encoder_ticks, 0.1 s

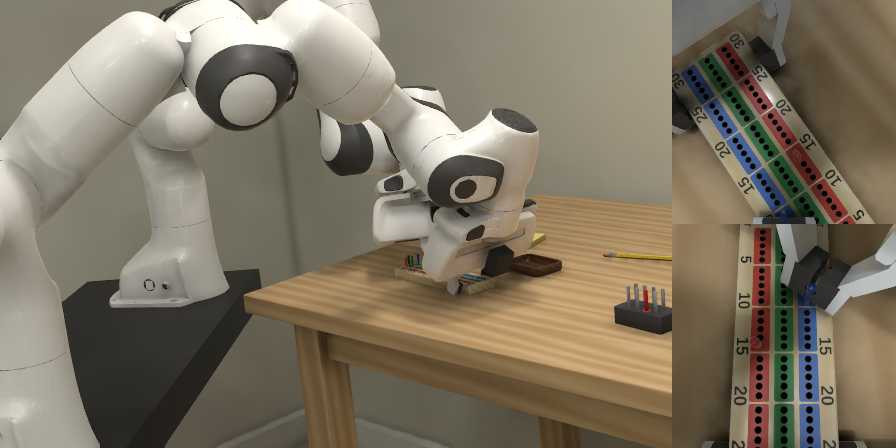R joints 5 52 34 90 -1 50 -105, 600 58 15, -30 31 -90, 71 70 1, 55. L joints -40 40 55 134 -42 18 -36, 547 137 32, 6 -34 -94, -99 -17 0, 3. Camera 678 -1610 501, -16 96 -22, 98 14 -11
2108,2642,2430,3071,2031,2617,857,55,1589,2506,2670,3573,1576,2258,1641,3

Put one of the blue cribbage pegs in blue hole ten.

2108,2650,2427,3075,2030,2610,855,45,1592,2507,2668,3572,1575,2258,1641,18
